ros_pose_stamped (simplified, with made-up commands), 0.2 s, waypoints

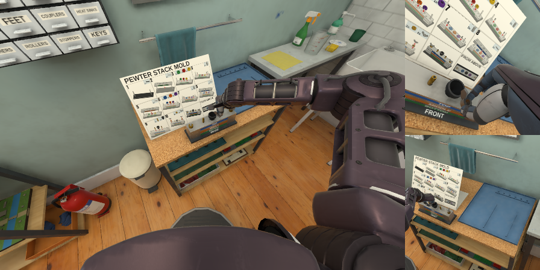R 543 -91 146, 0 0 -100, 99 16 0, 4, tips 13 27 104, 13 50 105, 5 38 53, -8 36 47, -18 34 43. Base. Camera 123 -4 582, 57 -2 -82, -3 -100 0
pose: {position: {x: 0.5431, y: -0.0912, z: 0.1463}, orientation: {x: 0.647, y: 0.763, z: -0.001, w: 0.002}}
gripper: {position: 0.0037}
thumb: {thumb_x: 0.0130, thumb_y: 0.0274, thumb_z: 0.1040}
index: {index_x: 0.0133, index_y: 0.0497, index_z: 0.1054}
middle: {middle_x: 0.0052, middle_y: 0.0376, middle_z: 0.0527}
ring: {ring_x: -0.0083, ring_y: 0.0356, ring_z: 0.0469}
little: {little_x: -0.0184, little_y: 0.0345, little_z: 0.0428}
base: {forward: 0.0000, left: 0.0000, turn_left: 0.000}

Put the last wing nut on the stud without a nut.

pose: {position: {x: 0.5343, y: -0.0204, z: 0.1394}, orientation: {x: 0.524, y: 0.852, z: 0.000, w: -0.001}}
gripper: {position: 0.0000}
thumb: {thumb_x: 0.0138, thumb_y: 0.0382, thumb_z: 0.1006}
index: {index_x: 0.0152, index_y: 0.0379, index_z: 0.1016}
middle: {middle_x: 0.0051, middle_y: 0.0376, middle_z: 0.0539}
ring: {ring_x: -0.0084, ring_y: 0.0349, ring_z: 0.0474}
little: {little_x: -0.0181, little_y: 0.0345, little_z: 0.0428}
base: {forward: -0.0001, left: 0.0008, turn_left: -0.001}
